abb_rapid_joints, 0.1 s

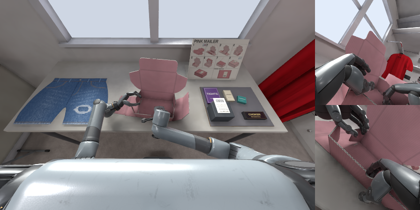R joints 15 26 -67 110 -8 -80 74, 417 1 21, -7 1 -100, 100 1 -7, 53, tips 17 12 123, 27 81 125, 6 82 124, -16 81 121. L joints 3 14 6 79 114 -72 -36, 505 125 95, -11 -98 -18, -88 18 -44, 30, tips 19 -26 123, 26 -72 124, 6 -73 125, -15 -76 121. Torso joints 668. Base. Camera 115 0 668, 53 0 -85, 0 -100 0
T_ROB_R: MoveAbsJ [15.1,26.3,-66.7,109.9,-7.8,-80.0,74.1], vmax, fine, tool0;
T_ROB_R: g_MoveTo 52.5;
T_ROB_R: Set_thumb [17.0,12.2,123.2];
T_ROB_R: Set_index [26.6,80.7,124.7];
T_ROB_R: Set_middle [5.6,81.8,124.4];
T_ROB_R: Set_ring [-15.6,81.0,121.1];
T_ROB_L: MoveAbsJ [3.3,14.3,5.7,78.9,113.7,-72.0,-36.5], vmax, fine, tool0;
T_ROB_L: g_MoveTo 30.2;
T_ROB_L: Set_thumb [18.9,-26.2,123.2];
T_ROB_L: Set_index [25.8,-72.2,124.5];
T_ROB_L: Set_middle [5.6,-73.5,124.7];
T_ROB_L: Set_ring [-15.1,-75.5,121.3];
Set_torso [668.3];
Set_base [0.0,0.0,0.0];

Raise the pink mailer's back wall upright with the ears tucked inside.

T_ROB_R: MoveAbsJ [15.7,25.5,-66.0,108.0,-4.0,-80.5,72.7], vmax, fine, tool0;
T_ROB_R: g_MoveTo 55.4;
T_ROB_R: Set_thumb [17.1,12.7,123.2];
T_ROB_R: Set_index [26.6,83.3,125.3];
T_ROB_R: Set_middle [5.6,83.9,125.5];
T_ROB_R: Set_ring [-15.6,81.1,121.1];
T_ROB_L: MoveAbsJ [3.0,13.5,5.9,78.2,113.9,-71.3,-36.5], vmax, fine, tool0;
T_ROB_L: g_MoveTo 35.6;
T_ROB_L: Set_thumb [16.9,-21.0,123.0];
T_ROB_L: Set_index [25.7,-73.2,124.3];
T_ROB_L: Set_middle [5.6,-73.7,124.9];
T_ROB_L: Set_ring [-15.1,-74.2,121.2];
Set_torso [667.0];
Set_base [0.1,0.0,0.0];
